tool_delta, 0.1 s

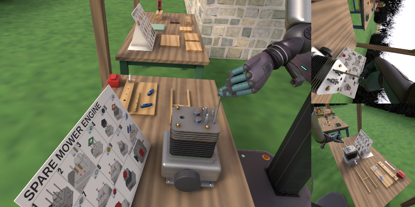R 191 299 473, -77 58 26, -33 -3 -94, 0, tips 15 38 124, 16 56 125, 7 44 69, -10 41 61, -22 40 55. Base. Camera 628, 1 59 81, 100 -3 0

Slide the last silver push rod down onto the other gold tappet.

R503500502500500500500t500503499i500498499m500500500r500500500l500500500 B500500500
